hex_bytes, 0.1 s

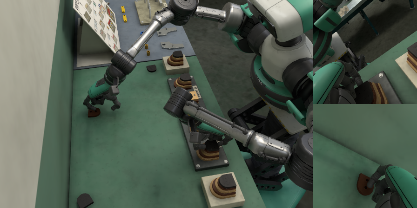R -196 748 714, 8 100 -1, -99 8 7, 35, tips 15 12 111, 15 81 112, 6 43 74, -10 40 66, -21 39 60. L 153 722 528, 0 100 -2, -98 0 -19, 21, tips 17 -22 105, 17 -72 107, 6 -45 65, -10 -42 58, -22 -41 52. Camera 1624, -1 71 70, 100 1 0

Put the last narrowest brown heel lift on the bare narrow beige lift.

80E8948057B58057BDA148008008008008008008008008008008008008008008007F57FD7CE800800800EED800800800800800800800800800800800800800800800
